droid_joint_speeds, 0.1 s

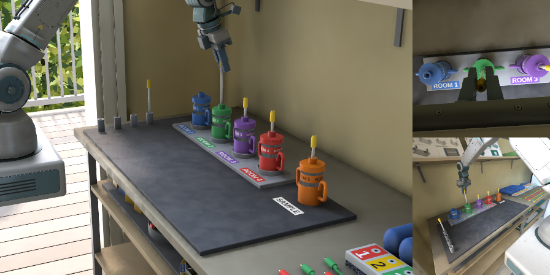R joints -15 35 -3 81 -3 44 13, 704 126 247, 34 0 -94, 2 -100 1, 12. Torso joints 539. Base. Camera -119 -1502 656, 40 86 -33, 91 -42 0

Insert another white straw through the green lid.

[-0.01, 0.10, 0.00, 0.09, 0.00, -0.18, 0.02, 0.91, 0.000, 0.000, 0.000, 0.00]
